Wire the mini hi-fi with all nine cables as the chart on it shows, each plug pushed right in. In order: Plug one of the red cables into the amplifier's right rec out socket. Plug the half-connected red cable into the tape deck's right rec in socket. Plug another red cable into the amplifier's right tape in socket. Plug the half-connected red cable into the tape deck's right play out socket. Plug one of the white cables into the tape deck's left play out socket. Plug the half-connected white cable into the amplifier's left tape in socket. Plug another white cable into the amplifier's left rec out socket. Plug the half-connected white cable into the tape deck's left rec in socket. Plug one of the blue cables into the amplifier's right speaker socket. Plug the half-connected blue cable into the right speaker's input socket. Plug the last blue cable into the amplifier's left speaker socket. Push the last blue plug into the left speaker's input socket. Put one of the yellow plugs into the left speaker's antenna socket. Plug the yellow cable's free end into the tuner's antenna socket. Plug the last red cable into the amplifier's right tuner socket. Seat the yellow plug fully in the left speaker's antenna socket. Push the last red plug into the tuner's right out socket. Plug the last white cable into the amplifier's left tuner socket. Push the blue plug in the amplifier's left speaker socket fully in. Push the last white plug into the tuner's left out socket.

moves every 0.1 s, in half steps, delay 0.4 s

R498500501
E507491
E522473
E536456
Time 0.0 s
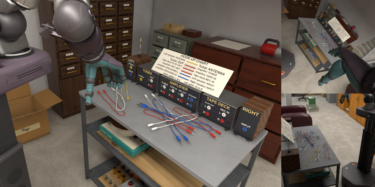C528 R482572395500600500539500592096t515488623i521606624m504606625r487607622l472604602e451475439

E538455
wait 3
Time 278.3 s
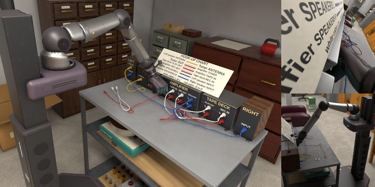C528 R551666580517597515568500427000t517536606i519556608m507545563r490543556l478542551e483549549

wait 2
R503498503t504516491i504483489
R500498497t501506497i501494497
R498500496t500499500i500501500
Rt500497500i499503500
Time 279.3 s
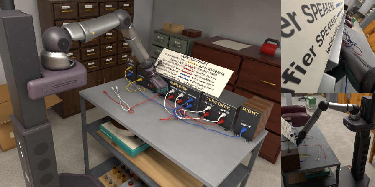C528 R551666580517597516568500427001t515535606i518558609m507545563r490543556l478542551e483549549

R467496465m500500506r500500504l500500503e466466521
R477496478506500494500i500499500m500500505r500501503l500501503e479480513
Rr500500502l500500502e492494506
Rr500500502
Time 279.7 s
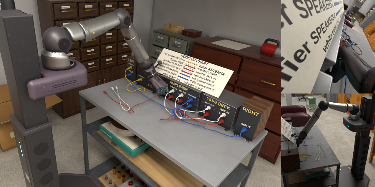C528 R550667578518597517569500427010t517529607i518564608m507544568r490542559l478541554e483548549

Rm500500501
Rr500499501l501500501
R498498496r500499501l501499502
R496490493l501500501
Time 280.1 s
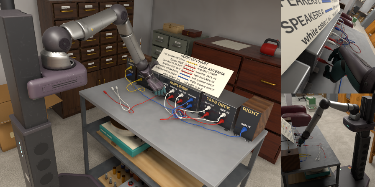C528 R547666575521596520569500428008t517531606i518563608m507544573r490542564l478541557e479544551

R490478493l500499501
R474460498
R455442507
R429432531
R406430557e444440515
R393440583e438454524
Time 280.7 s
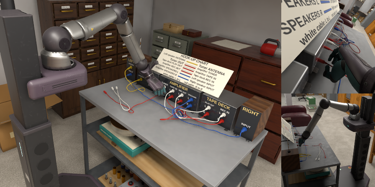C528 R546665575521596520569500427008t517531606i518563608m507544574r490540566l479539559e478542551

R386450599e436472530
R385458606e440486531
R385462609e441496532
R385464609e443502534
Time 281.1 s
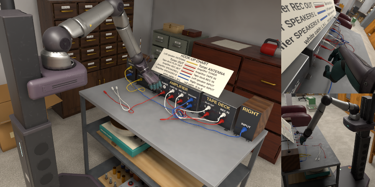C528 R537656579521596520569500428008t517531606i518563608m507544574r490540566l478539560e473533552

R386464610e443508534
R385466611e444518535
R388468611e444526535
R395480610e447542538
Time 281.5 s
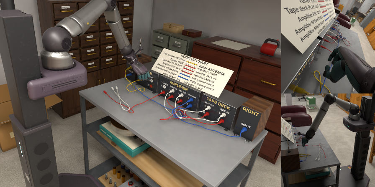C528 R519648595521596520569500428008t517531606i518563608m507544574r490540566l478539560e462529557

R409494607e453562541
R438516593e464578538
R465532574501500501500e475586534
R488534547
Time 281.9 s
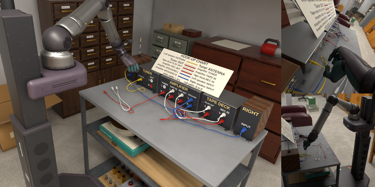C528 R501643613521596519569500427008t517531606i518563608m507544574r490540566l478539560e453531562

R499528527
R503516511
hold
hold
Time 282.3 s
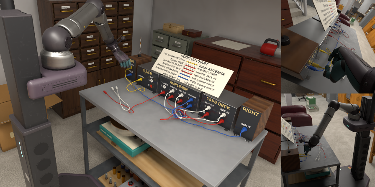C528 R490643628521596519569500427008t517531606i518563608m507544574r490540566l478539560e447541568

hold
hold
R506504500t500505500i500495500
R509508503
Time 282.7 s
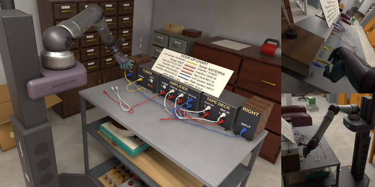C528 R489648633520596520569500427008t517531606i518563608m507544574r490540566l478539560e446547570

R509508503i501495500
Ri501495500
Rt500501500i501495500
Rt500496500i500495500
R501498499t500500499i500498498
